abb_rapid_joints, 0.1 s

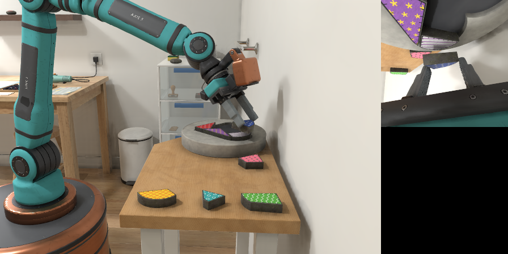R joints 23 8 105 -29 29 41, 774 -364 89, 50 -47 -73, 69 73 0, 54. Camera 601 -1197 329, 3 95 -30, 100 -4 0
MoveAbsJ [23.3,7.9,104.5,-29.0,28.8,41.0], vmax, fine, tool0;
g_MoveTo 53.7;

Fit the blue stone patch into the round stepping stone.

MoveAbsJ [16.8,8.8,103.5,-45.9,41.9,71.2], vmax, fine, tool0;
g_MoveTo 49.1;
